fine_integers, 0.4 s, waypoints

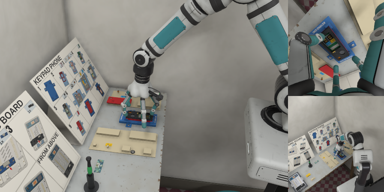R 577 -72 811, 6 1 -100, 98 18 6, 100, tips 0 -58 146, 112 -37 129, 34 47 147, -34 47 147, -113 -37 129. Camera 332 740 1439, 22 -81 -55, -95 -29 5
57711,-7168,81093,19849,23817,678,9969,0,-5753,14645,11189,-3652,12932,3399,4723,14673,-3390,4682,14706,-11313,-3680,12880

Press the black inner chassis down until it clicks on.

63372,-6167,81649,19164,22976,2435,9973,0,-5768,14645,11222,-3671,12893,3368,4701,14671,-3389,4678,14706,-11294,-3681,12935
